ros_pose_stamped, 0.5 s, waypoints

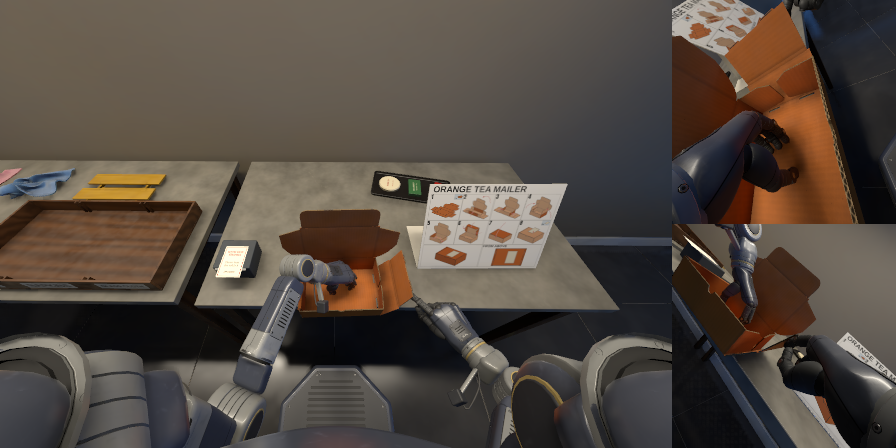R 302 -248 874, 54 19 -82, 70 45 56, 0, tips 33 78 94, 27 112 121, 5 40 64, -10 38 58, -22 38 55. L 395 -18 818, 1 -1 -100, -37 93 -1, 38, tips 15 -21 125, 21 -75 126, 4 -73 126, -12 -71 121, -28 -72 109. Base. Head 0 52. Camera 105 -1 1526, 62 0 -78, 0 -100 0
right_pose: {position: {x: 0.3023, y: -0.2480, z: 0.8738}, orientation: {x: 0.473, y: 0.829, z: 0.227, w: 0.195}}
right_gripper: {position: 0.0000}
right_thumb: {thumb_x: 0.0328, thumb_y: 0.0780, thumb_z: 0.0941}
right_index: {index_x: 0.0272, index_y: 0.1119, index_z: 0.1208}
right_middle: {middle_x: 0.0053, middle_y: 0.0402, middle_z: 0.0643}
right_ring: {ring_x: -0.0099, ring_y: 0.0380, ring_z: 0.0584}
right_little: {little_x: -0.0219, little_y: 0.0377, little_z: 0.0547}
left_pose: {position: {x: 0.3953, y: -0.0181, z: 0.8181}, orientation: {x: -0.190, y: 0.982, z: -0.004, w: 0.003}}
left_gripper: {position: 0.0376}
left_thumb: {thumb_x: 0.0151, thumb_y: -0.0212, thumb_z: 0.1247}
left_index: {index_x: 0.0213, index_y: -0.0750, index_z: 0.1263}
left_middle: {middle_x: 0.0041, middle_y: -0.0727, middle_z: 0.1260}
left_ring: {ring_x: -0.0122, ring_y: -0.0706, ring_z: 0.1215}
left_little: {little_x: -0.0277, little_y: -0.0723, little_z: 0.1092}
base: {forward: 0.0000, left: 0.0000, turn_left: 0.000}
head: {pan: 0.000, tilt: 0.899}

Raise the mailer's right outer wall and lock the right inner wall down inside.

right_pose: {position: {x: 0.3023, y: -0.1760, z: 0.8938}, orientation: {x: 0.445, y: 0.851, z: 0.235, w: 0.150}}
right_thumb: {thumb_x: 0.0327, thumb_y: 0.0781, thumb_z: 0.0940}
right_index: {index_x: 0.0292, index_y: 0.1121, index_z: 0.1207}
right_middle: {middle_x: 0.0053, middle_y: 0.0402, middle_z: 0.0642}
right_ring: {ring_x: -0.0099, ring_y: 0.0380, ring_z: 0.0583}
right_little: {little_x: -0.0217, little_y: 0.0377, little_z: 0.0546}
left_pose: {position: {x: 0.3940, y: -0.0153, z: 0.8095}, orientation: {x: -0.188, y: 0.982, z: -0.001, w: 0.001}}
left_gripper: {position: 0.0382}
left_thumb: {thumb_x: 0.0141, thumb_y: -0.0175, thumb_z: 0.1258}
left_index: {index_x: 0.0212, index_y: -0.0720, index_z: 0.1261}
left_middle: {middle_x: 0.0041, middle_y: -0.0701, middle_z: 0.1262}
left_ring: {ring_x: -0.0123, ring_y: -0.0711, ring_z: 0.1215}
left_little: {little_x: -0.0275, little_y: -0.0725, little_z: 0.1092}
base: {forward: -0.0002, left: 0.0000, turn_left: 0.000}
